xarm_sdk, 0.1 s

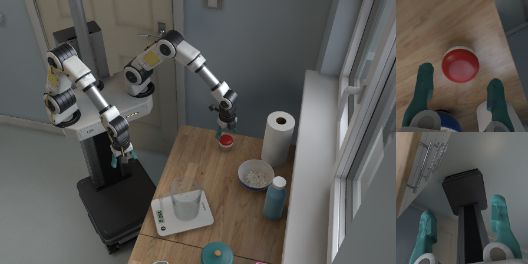R 399 -59 135, 0 0 -100, 0 -100 0, 72. L 451 396 95, 0 1 -100, 0 100 1, 72. Camera 1492 -376 1464, -59 35 -73, 51 86 0
right.set_servo_cartesian([398.7, -59.0, 135.2, 179.9, 0.1, 0.0])
right.set_gripper_position(850)
left.set_servo_cartesian([451.3, 395.8, 94.8, 179.7, 0.3, 179.9])
left.set_gripper_position(850)

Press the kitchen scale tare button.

right.set_servo_cartesian([398.4, -59.0, 135.1, 179.9, 0.1, 0.0])
left.set_servo_cartesian([456.8, 394.5, 63.5, 179.7, 0.2, 179.9])
